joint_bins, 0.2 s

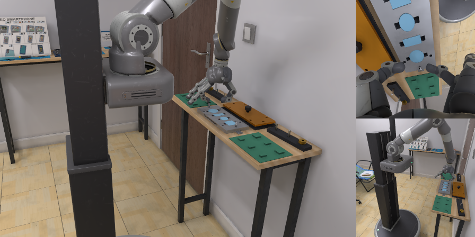R joints -6 50 32 109 -47 34 -114, 487 301 912, -2 11 -99, -98 21 4, 48, tips 0 -37 158, 30 120 161, 0 34 160, -30 118 162. Torso joints 886. Base. Camera -132 -935 1427, 31 86 -40, 95 -32 3

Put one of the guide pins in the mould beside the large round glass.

118 123 119 125 141 132 168 81 128 128 128 128 128 128 128 128 128 128 129 127 128 128 128 128
